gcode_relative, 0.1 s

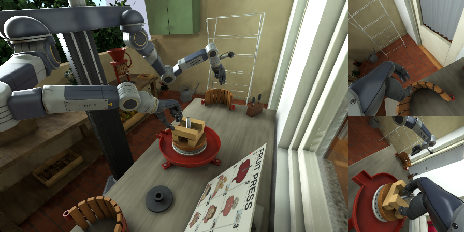R 458 57 190, 35 24 -90, -22 96 17, 35, tips 15 21 124, 24 72 125, 6 72 125, -10 41 61, -22 40 57. L 364 629 155, 20 -10 -98, 22 -97 14, 18, tips 16 -32 123, 24 -66 125, 6 -65 124, -10 -41 65, -22 -39 58. Base. Camera 841 -332 563, -60 60 -53, 74 66 -8

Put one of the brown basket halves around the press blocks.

T1 G91 G1 X-2.1 Y-8.9 Z4.7 A0.5 B0.8 C-3.0 S35.7
T2 G91 G1 X0.0 Y0.0 Z0.0 A0.0 B0.0 C0.0 S28.0
